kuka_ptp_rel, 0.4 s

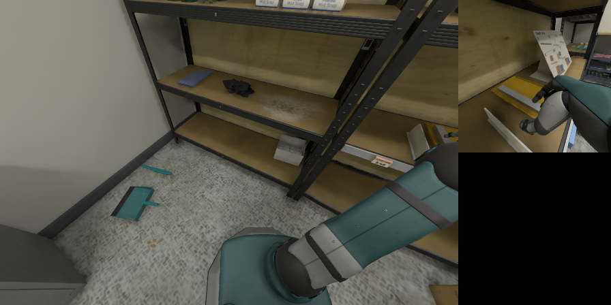R joints 63 32 69 25 56, 432 -653 752, 65 -17 -74, -25 -97 0, 28, tips 15 17 124, 15 76 125, 6 43 74. Torso joints 179. Base. Head 1 49. Camera 18 174 1129, 66 1 -75, 1 -100 0

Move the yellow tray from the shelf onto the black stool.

PTP_REL {A1 -0.03, A2 -0.08, A3 0.14, A4 -0.08, A5 0.03}
GRIP(27.5)
SET_base({forward 114.2, left -5.4, turn_left -5.49})
